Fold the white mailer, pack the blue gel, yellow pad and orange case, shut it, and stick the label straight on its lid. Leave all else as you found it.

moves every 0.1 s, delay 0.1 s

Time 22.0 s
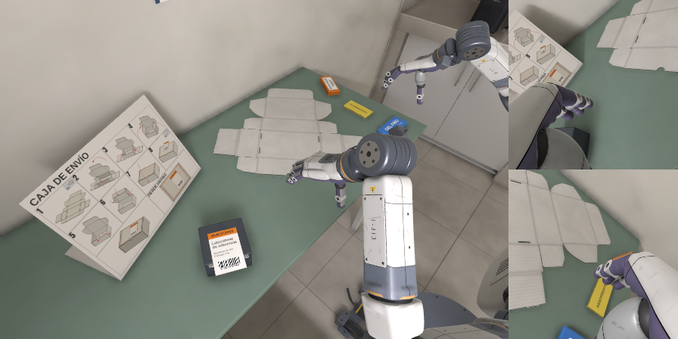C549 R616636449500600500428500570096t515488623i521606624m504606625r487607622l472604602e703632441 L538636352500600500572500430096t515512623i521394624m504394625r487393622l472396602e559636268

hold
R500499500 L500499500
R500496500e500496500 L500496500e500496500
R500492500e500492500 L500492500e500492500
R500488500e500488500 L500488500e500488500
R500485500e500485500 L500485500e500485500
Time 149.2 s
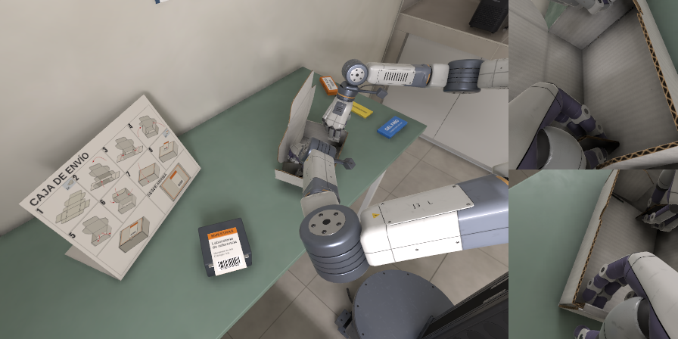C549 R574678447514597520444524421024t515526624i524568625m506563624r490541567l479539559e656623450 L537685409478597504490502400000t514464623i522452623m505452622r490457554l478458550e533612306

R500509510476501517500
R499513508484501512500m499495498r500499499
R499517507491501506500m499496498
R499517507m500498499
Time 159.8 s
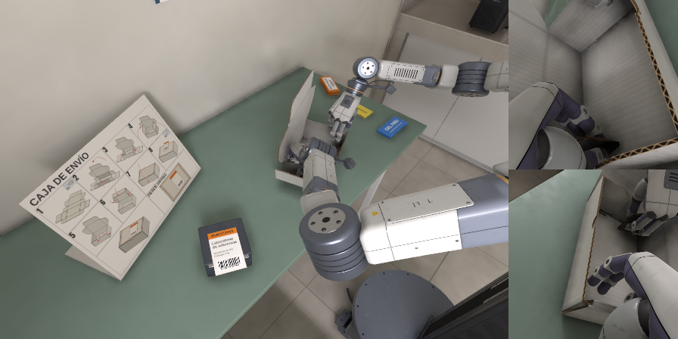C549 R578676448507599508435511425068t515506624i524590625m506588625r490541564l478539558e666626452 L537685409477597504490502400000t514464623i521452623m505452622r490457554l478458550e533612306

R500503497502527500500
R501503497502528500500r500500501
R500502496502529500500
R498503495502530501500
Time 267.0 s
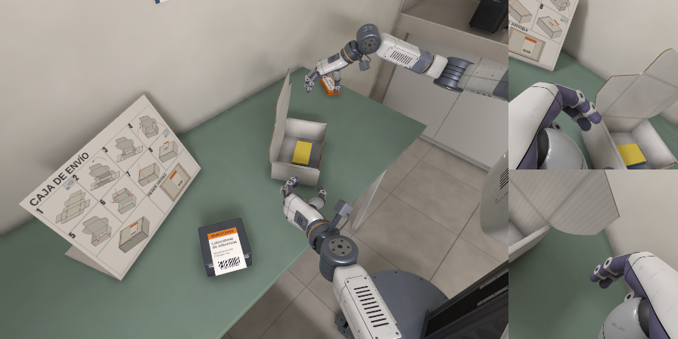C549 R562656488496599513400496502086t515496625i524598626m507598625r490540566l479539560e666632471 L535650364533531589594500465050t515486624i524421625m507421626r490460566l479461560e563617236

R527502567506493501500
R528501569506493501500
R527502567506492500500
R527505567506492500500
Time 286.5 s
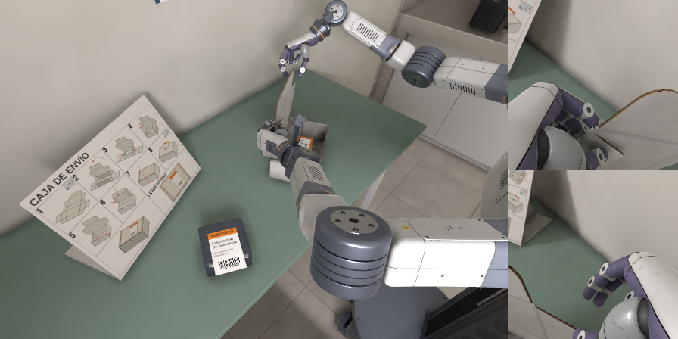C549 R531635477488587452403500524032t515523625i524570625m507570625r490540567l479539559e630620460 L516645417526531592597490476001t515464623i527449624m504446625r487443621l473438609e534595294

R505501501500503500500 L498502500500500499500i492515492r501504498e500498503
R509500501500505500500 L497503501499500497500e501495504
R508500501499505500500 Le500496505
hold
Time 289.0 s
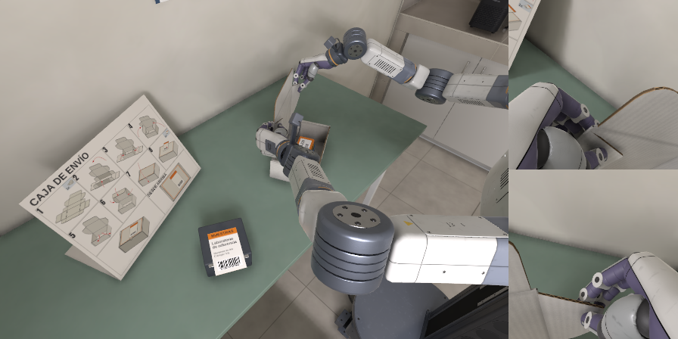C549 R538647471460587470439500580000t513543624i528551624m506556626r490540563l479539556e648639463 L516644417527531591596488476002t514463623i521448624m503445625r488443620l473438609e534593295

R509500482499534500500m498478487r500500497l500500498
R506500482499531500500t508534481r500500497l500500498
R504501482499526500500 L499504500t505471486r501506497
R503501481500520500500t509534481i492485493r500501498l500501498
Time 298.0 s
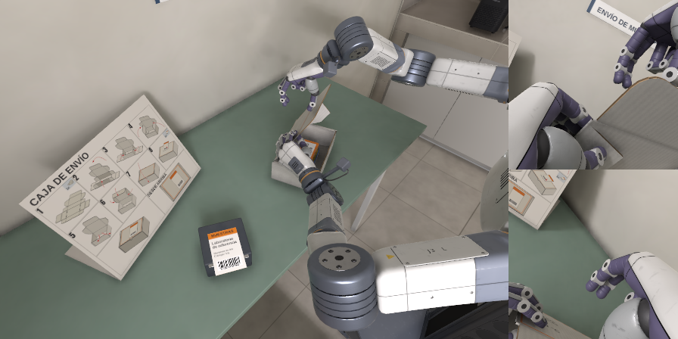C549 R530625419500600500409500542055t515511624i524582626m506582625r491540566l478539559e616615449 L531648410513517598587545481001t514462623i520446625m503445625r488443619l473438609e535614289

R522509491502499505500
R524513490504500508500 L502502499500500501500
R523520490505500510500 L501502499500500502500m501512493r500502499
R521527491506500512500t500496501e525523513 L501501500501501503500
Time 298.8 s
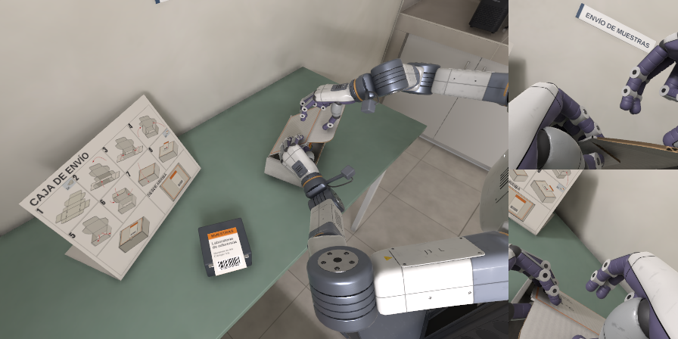C549 R544638414476597510411474538052t515515624i524582626m506582625r491540566l478539559e630630457 L534650409514517598582553479001t507467623i520454622m502447624r487441619l473436609e536616289

R499535500508500516500t500494500 L508504497501504508500t512467486m501509495l499503500
R497531501508500516500 L509508496501504510500t513467486i500504498m500508496
R498527501507500515500t501497500 L511511495501504511500
R499525501506499512500 L512513495500504512500t513467485l500503500
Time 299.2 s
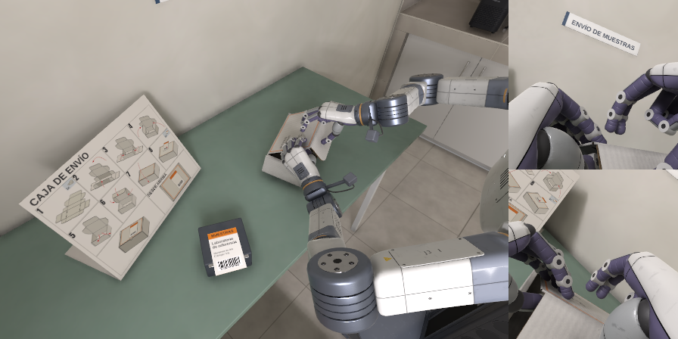C549 R544649414457589518419454535058t514508625i524582626m506582625r491540566l478539559e639640457 L537652408516518597574563476001t507467623i520453622m504447624r487441619l472436609e536617289

R500525500505499509500t502501500e514514498 L512513495499505512500l499503500e500501504
R501525500503500506500t502503500e511512498 L512514496499505513500t512468486m499509495r500503499l499503500
R503523499502501505500t502505500e510511497 L512516496498504514500t512469486i500508496r500503499l501502500
R505520499t502505500 L512518497498503514500t512467485i499512495m500512495l501502500
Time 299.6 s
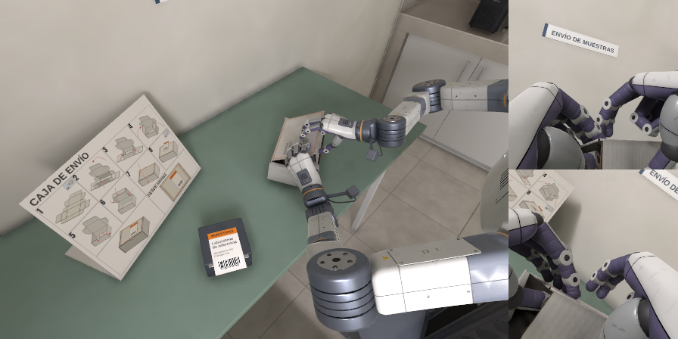C549 R544657414447582522425442531060t514506624i524582626m506582625r491540566l478539559e645645457 L540656406517521596563573473001t509465623i520451623m505447624r488443618l472439609e536618290

R507516497502500503500t502506500 L510518497498503514500t510467485i499514494m501513494r500498502l501502500e502508501
R505510498 L507514498498502509500e502508499
Rt503506500 L504509499498501504500i501517492l500502500
Rt503505500
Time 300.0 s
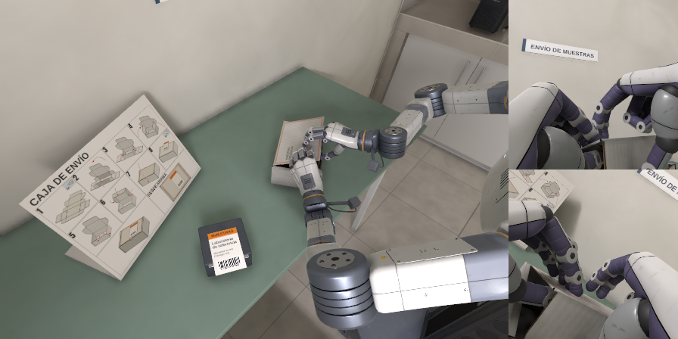C549 R547664413444579524427439531057t514510624i524582626m506582625r491540566l478539559e648649456 L543662405515525596545584470002t509465624i517450624m502446624r487443619l473442609e537621291

Rt503505500 Lt512466484i501516492r501501500
Li499513494l500502500
Rt503505500
R499501506498494495500t503498501i500506500m500507500 Lt506482494i501507497m502507497l500501500
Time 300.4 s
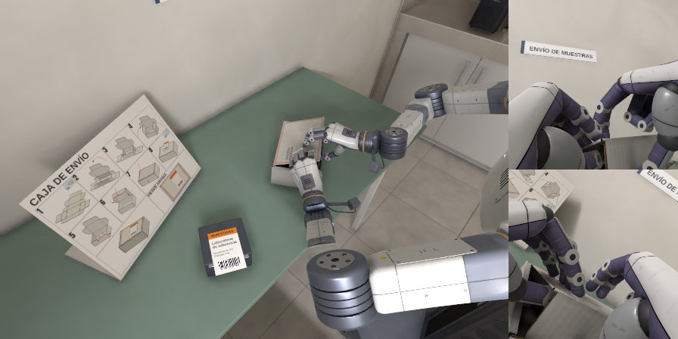C549 R547664413444579524427439531056t514511624i524582626m506582625r491540566l478539559e648649456 L543662405515525596545585471002t510466624i521451624m502446624r488443620l473443609e537621291

R500502515495484485500t503497501 L503506498496501498500t501500500i503502500m500501500r499500500l500499500
R502501518494481481500t503495501m500505500 L503506497495502498500t500502500i502499500m500498500r500497500l500496500
R505501513495487484500t498495500 L502506496494502499500t500504500i501497500m499496500r500495500l500494500
R504502505497495490500t495495500 L499505490494502501500t501509500i501488499m499489500r500489501l499490500
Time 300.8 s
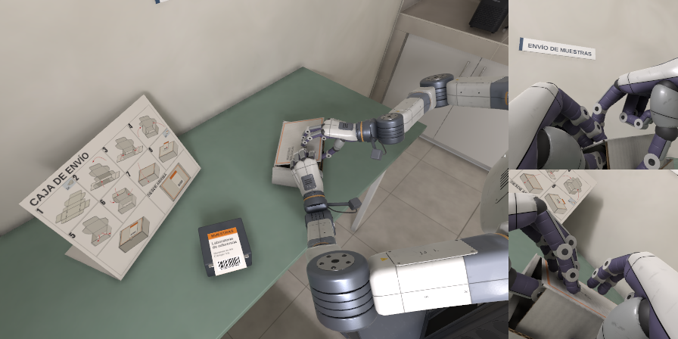C549 R548664416453588512415452521063t521509625i524587626m506588625r491540566l478539559e652641463 L544663405516528595545583468006t510467624i521448625m501444625r487442620l473443609e536620290

R502501500498499493500 L497504482494502501500t504508500i501486499m500489499r500493501l500492500e502497477
R501500499t498499499 L495503473t506505500i500486499m502491499r500497501l500494500
R501500499500500498500 L494501469497501500500t504500500i499495501m502497500l500497500
L494500468t502497500i499500501m502501501
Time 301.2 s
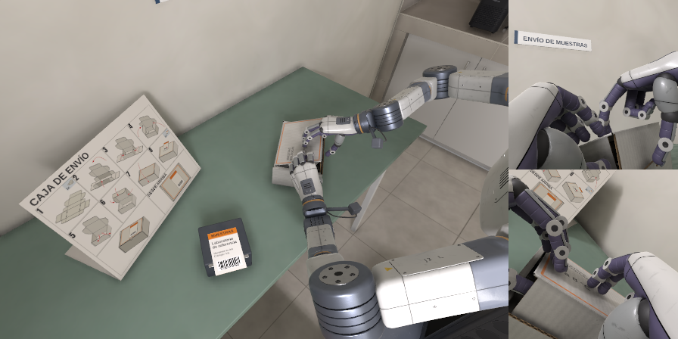C549 R550665417463592507409462518068t516505625i524588626m506588625r491540566l478539559e652637465 L543664399518534592544581461029t513477624i522433624m502432625r487433621l473433609e537619283

L493499468t500496500i500503501e508497466
R500501500499500497500 L492491467499500500500
R501502499498500491500 L491474467
R502503499497500486500e487486502 L489465465500500502500
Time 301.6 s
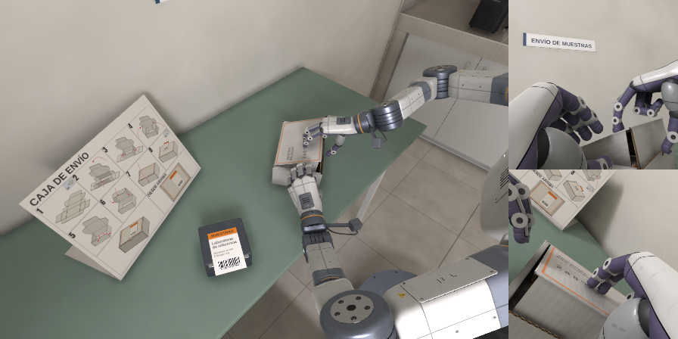C549 R550665417463593508409462518068t516505624i524588626m506588625r491540566l478539559e651636465 L541664388519536591543581459025t515474624i521433625m503433625r487433621l473431609e540617270

R503507500496500483500 L485472461500499504500
R502509500496500483500m500498500 L480487456499497506500e522490457
R501509500496500483500 L475497453499496507500e522493462
R500507500497500484500m500496500 L472503449499495508500
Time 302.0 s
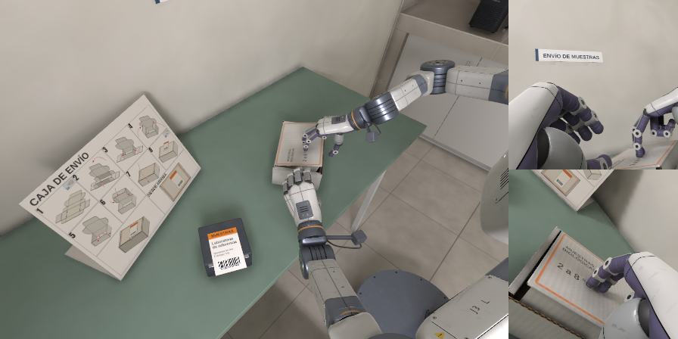C549 R552667416483598503403483519070t516505624i524589626m507591625r491540566l478539559e646632466 L536653371515538591540582460024t515473624i521434626m504433625r487433621l472431609e547609254

R500505500497500486500 L472505449499495509500
R499504500498500489500m500496500 L472505449499495509500
R499504500498500493500 L472506449498495509500
R500505500499500496500 L472506449498495509500
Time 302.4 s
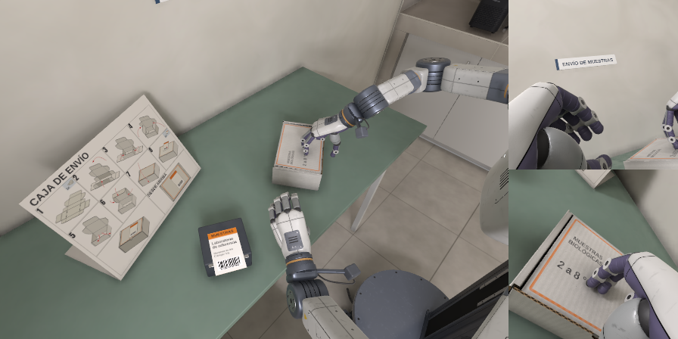C549 R552669416500600500402500520068t516505624i524588626m506589625r491540566l478539559e641629464 L526654354505540591534585460024t515473624i521434626m504433625r487433621l472431609e555607241

L472506449498495508500
R500496500m500499501 L472506450499495508500
R500479501 L471506450499495509500
R498466506500497499500 L471506449499495509500
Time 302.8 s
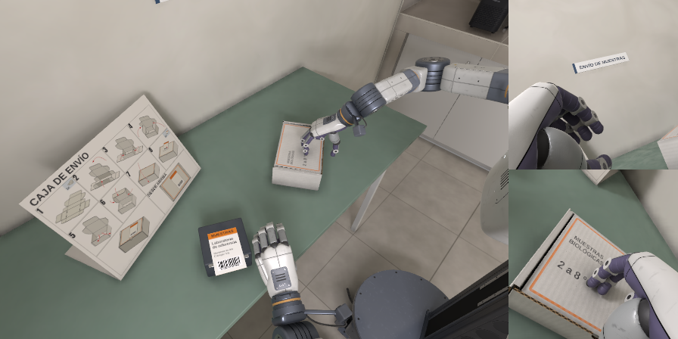C549 R552669416504600499402504520068t516505624i523589626m506587625r491540566l478539559e640628464 L514657331493543590526588460024t515473624i521434626m504433625r487433621l472431609e562606234

R496464514500491499500m500501500e501476508 L472505448499495509500
R495475525501483498500 L473505450498495508500
R493485537501476498500 L474506455498495508500
R491493545500471499500 L476508465499496507500
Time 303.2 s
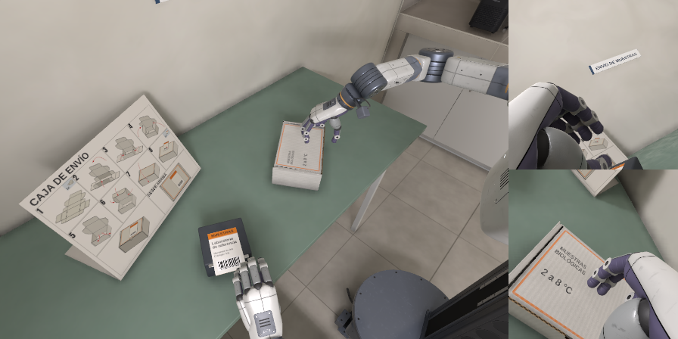C549 R551657421506600500401506509068t516505624i524588626m506587626r491540566l478539559e640621466 L503659310482543589518590460024t515473624i521434626m504433625r487433621l472431609e565605232

R490496548500469499500 L480511478499497506500
R491497548500468499500 L483515494499497504500
R491497547500468499500 L487520509
R491497547501468499500 L490523519500499501500
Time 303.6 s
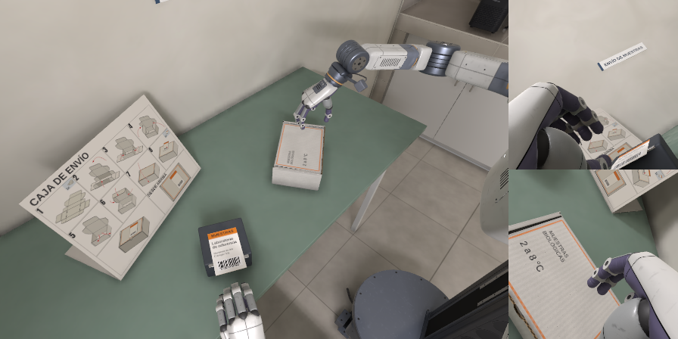C549 R548655436508600503404508475068t516505624i524588626m506588626r491540566l478539559e644618469 L496662300475543587513590459024t515473624i521434626m504433625r487433621l472431609e561608236

R490497547501468498500 L491524524
R492497537501474499500 L493519521
R496499520500485499500 L497511512
R500500506501495500500
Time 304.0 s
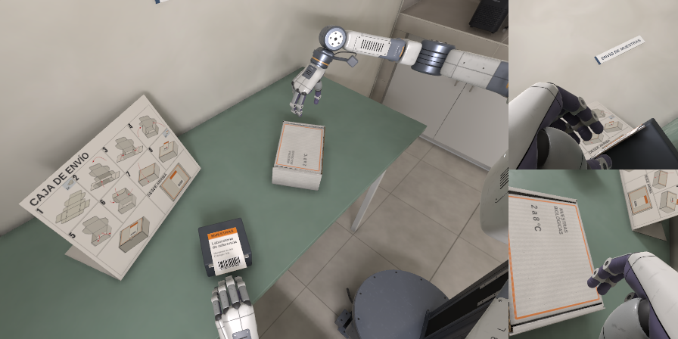C549 R544654456508600506425510435068t516505624i524588626m506588626r491540566l478539559e636615465 L491671308474542587512591460024t515473624i521434626m504433625r487433621l472431609e555614244

hold
hold
hold
hold
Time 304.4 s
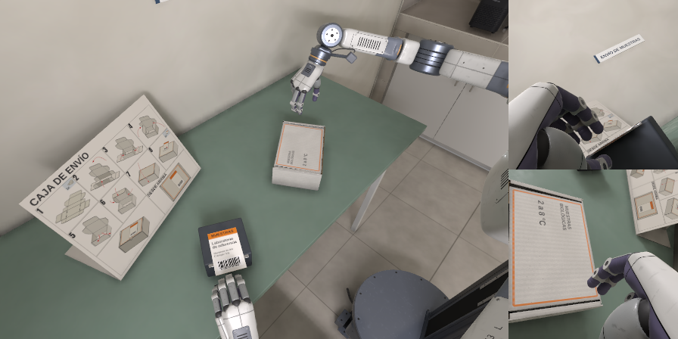C549 R544653457507599507428510432068t516505624i524588626m506588626r491540566l478539559e635615465 L491672309473542587512591460024t515473624i521434626m504433625r487433621l472431609e554614244

L499500500
L499500500
hold
hold
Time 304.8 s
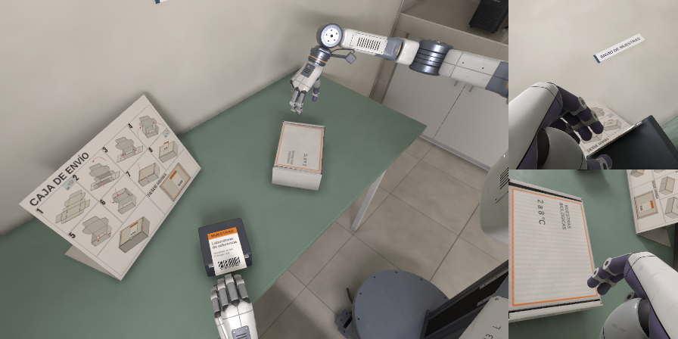C549 R543654457508599507428511432068t516505624i524588626m506588626r491540566l478539559e635615465 L491672309474542587512591459024t515473624i521434626m504433625r487433621l472431609e554614244

hold
L497501510
L494502521
L492502528
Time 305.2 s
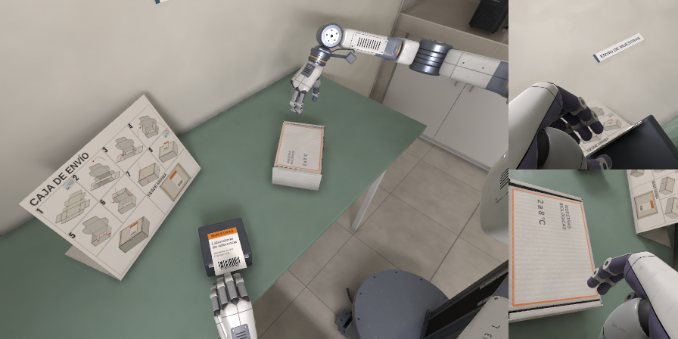C549 R544653457508599507428511432068t516505624i524588626m506588626r491540566l478539559e635615465 L490672311474542587512591460024t515473624i521434626m504433625r487433621l472431609e554614245

L492503526
L495502517
L498501507
hold
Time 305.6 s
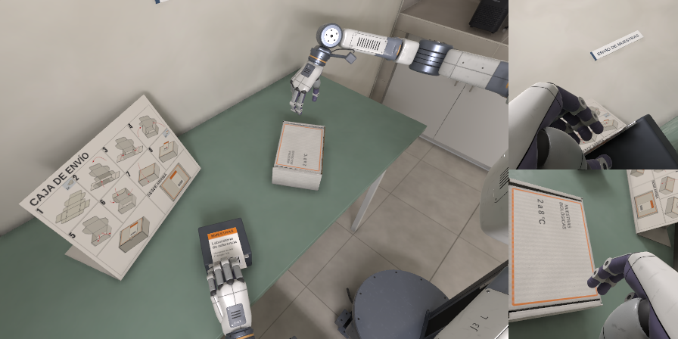C549 R543654457508599507428511432068t516505624i524588626m506588626r491540566l478539559e635615465 L487673320474542587512591459024t515473624i521434626m504433625r487433621l472431609e551616249

hold
hold
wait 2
L501499499
hold
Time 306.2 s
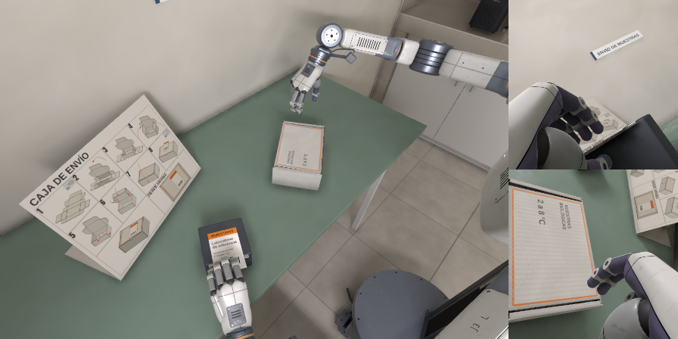C549 R543654457508599507428511432068t516505624i524588626m506588626r491540566l478539559e635615465 L487673320474542587512591459024t515473624i521434626m504433625r487433621l472431609e551616249

hold
hold
Lt500496500i500505500m500506500r500504500l500505500
hold
Lt500496500i500506500m500506500r500504500l500505500
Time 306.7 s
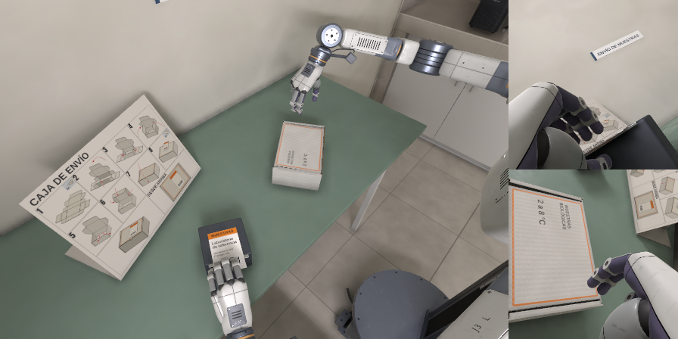C549 R543654457508599507428511432068t516505624i524588626m506588626r491540566l478539559e635615465 L488673319473542587512591459023t515472624i521434626m504433626r487434621l472432609e551616249

Lt500496500i500506500m500506500r500504500l500505500
Lt500496500i500506500m500506500r500504500l500505500
Lt500496500i500506500m500506500r500505500l500505500
Lt500496500i500506500m500506500r500505500l500505500
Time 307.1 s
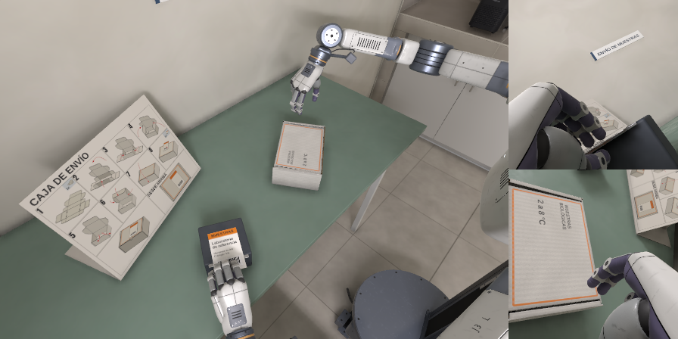C549 R543654457508599507428511432068t516505624i524588626m506588626r491540566l478539559e635615465 L488673319474542587512591459008t515466624i521443626m503443626r487440621l472440609e551616249

Lt500496500i500505499r500505500l500505500
Lt500496500i500502499m501501499r500505500l500504500
Lt500499500i499503499m501503499r500507500l500505500
L500500500t500495498i499506498m501504498r500507500l500505500
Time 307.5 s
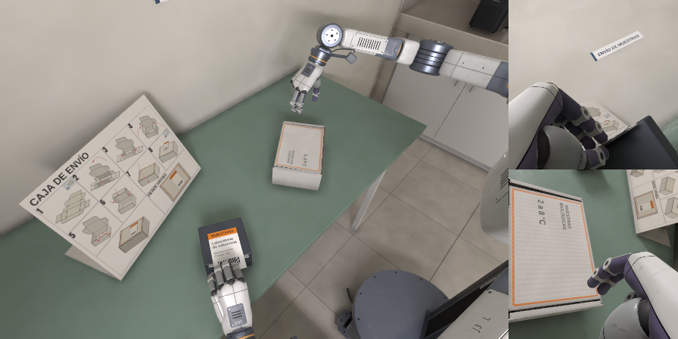C549 R544653457508599507428510432068t516505624i524588626m506588626r491540566l478539559e635615465 L488673319473542587512591460001t515463625i522447626m504447626r487446621l472446609e551616249

L500494498t501490496i499509497m500506498
L501486495t501486494i499509496m500506497r501503499
L502478492i499508497m500504498r501504498
L503471488t502487495
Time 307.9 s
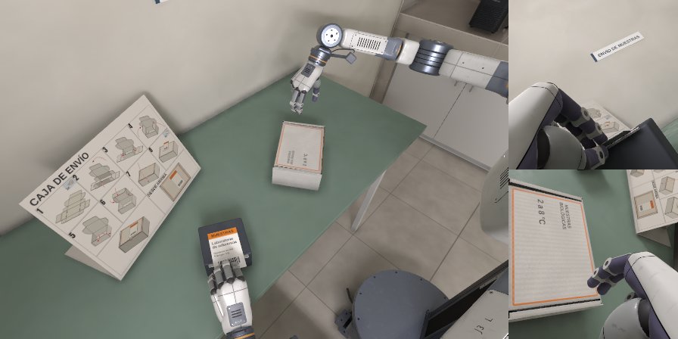C549 R543654457508599507428510432068t516505624i524588626m506588626r491540566l478539559e635615465 L488671320474542587512591460000t515462624i521449625m504449626r487451622l472450609e552615248

L504462487t502489496m500504498r501502499
R500499500 L505457488
L509459497500497500500i500508497
L514468509500494500500
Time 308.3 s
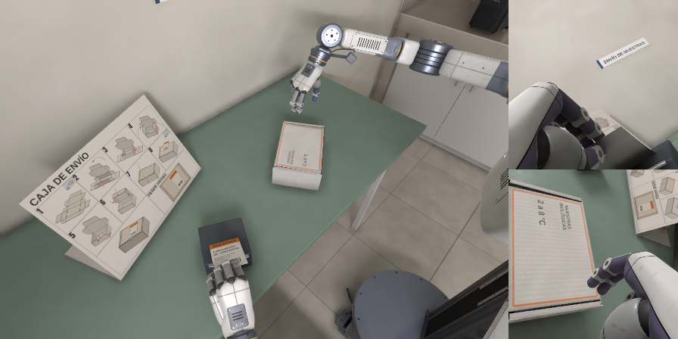C549 R543653457508599507428510432068t516505624i524588626m506588626r491540566l478539559e635615465 L489657315473542587512591459000t515460623i521449625m503449625r488454621l473451609e558608239

L520479528501491500500
L524489543501488500500
L527497554501486500500
L529499557500485500500
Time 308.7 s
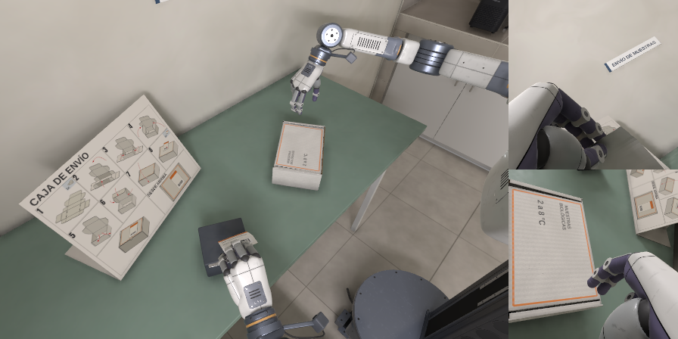C549 R544653457508599507428511432068t516505624i524588626m506588626r491540566l478539559e635615465 L496648323464542583516591462000t515460623i522449625m503449625r488454621l472451609e565604232

L530500559500485500500
L530499559500484500500e475510525
L530500560500484500500e467512536
L529500559499484500500
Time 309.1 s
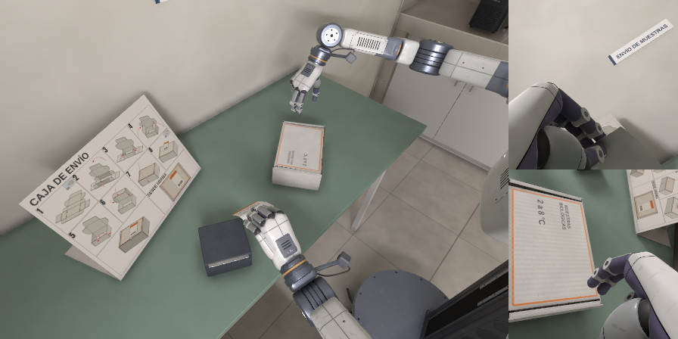C549 R543653457508599507428511432068t516505624i524588626m506588626r491540566l478539559e635615465 L506647346448541575524591466000t515460623i522449625m503449625r488454621l472451609e560607237

L528501560499484500500
L529501560499483500500
L529500559499483500500e468530579
L529500559499483500500e475531586
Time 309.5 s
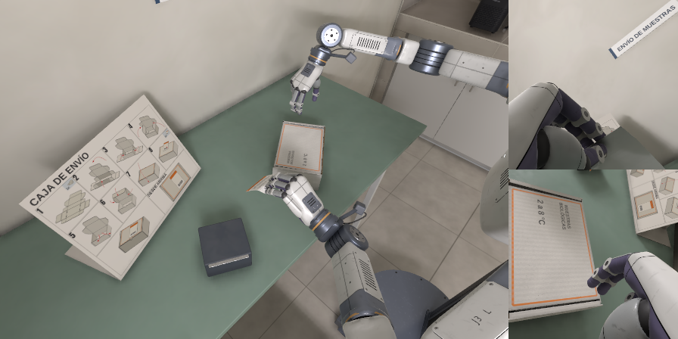C549 R543653457508599507428511432068t516505624i524588626m506588626r491540566l478539559e635615465 L515647366435542564530591471000t515460623i522449625m503449625r488454621l472451609e546615257

L529499560499484501500e485531592
L529500561500484501500
L529499561500484500500e512542588
L530499560500484500500e528551582
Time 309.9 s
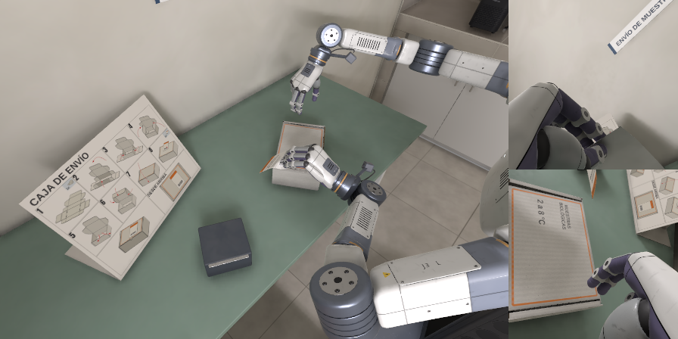C549 R543653457508599507428511432068t516505624i524588626m506588626r491540566l478539559e635615465 L527647391422542546536591478000t515460623i522449625m503449625r488454621l472451609e538627291

L530499560500484500500e541554577
L530499560501484500500e552549575
L529499560500485500500e556534575
L528499556500486500500e553514571
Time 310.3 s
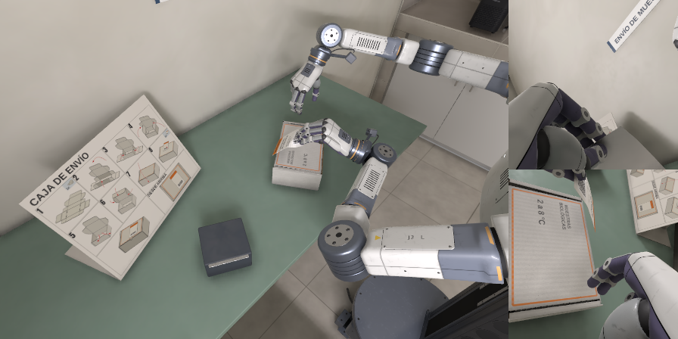C549 R543653457508599507428511432068t516505624i524588626m506588626r491540566l478539559e635615465 L537647414414542528540591487000t515460623i522449625m503449625r488454621l472451609e552647322

L519499537500491501500
L509499516
hold
hold
